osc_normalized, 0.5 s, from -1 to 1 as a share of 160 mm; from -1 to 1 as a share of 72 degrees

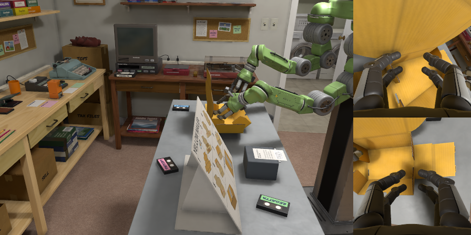R 552 -58 998, 46 7 -89, -6 -99 -11, 25, tips 18 -21 146, 18 20 146, -18 21 146, -18 -21 146. L 665 113 985, 54 -62 -56, -47 -78 41, 47, tips 18 31 146, 18 -32 147, -18 -30 147, -18 31 146. Base. Camera 961 1432 1522, -6 -91 -40, -100 6 1

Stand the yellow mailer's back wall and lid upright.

[0.067, 0.004, -0.117, -0.008, -0.066, -0.001, 0.76, 0.000, 0.036, -0.006, 0.000, -0.051, -0.010, 0.000, -0.052, -0.010, 0.000, 0.049, -0.011, 0.000, 0.000, 0.000, 0.000, 0.000, 0.000, 0.27, 0.000, 0.000, 0.000, 0.000, 0.000, 0.000, 0.000, -0.006, 0.000, 0.000, 0.000, 0.000, 0.000, 0.000, 0.000]
